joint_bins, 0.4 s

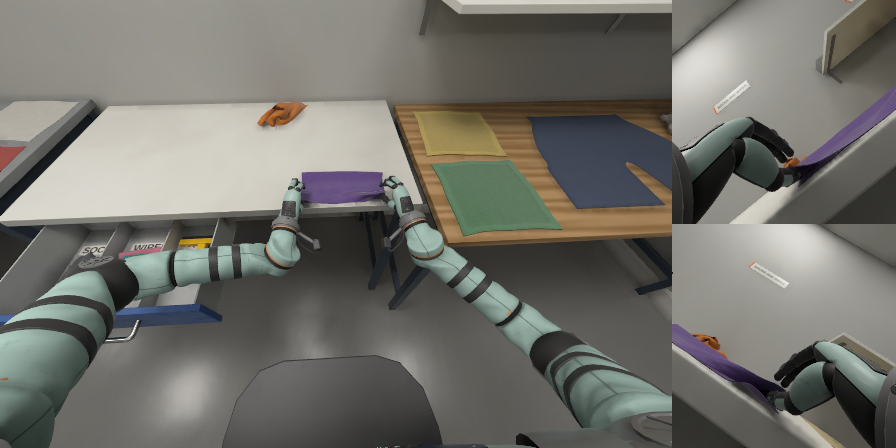R joints 24 36 -32 100 -59 -28 119, 595 -165 845, 81 31 -50, 53 0 85, 16, tips 12 25 104, 17 53 105, 4 53 105. L joints 57 38 -79 98 -24 -83 139, 595 64 846, 84 -17 -52, -53 0 -85, 16, tips 12 -25 104, 18 -53 105, 4 -54 105. Torso joints 201. Base. Head -3 45. Camera 165 -5 1310, 57 -4 -82, -5 -100 1

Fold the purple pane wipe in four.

122 139 137 127 112 140 147 54 128 127 128 128 130 128 128 130 128 127 145 125 136 125 132 136 55 128 129 128 128 126 128 128 127 128 129 128 128 128 128 128
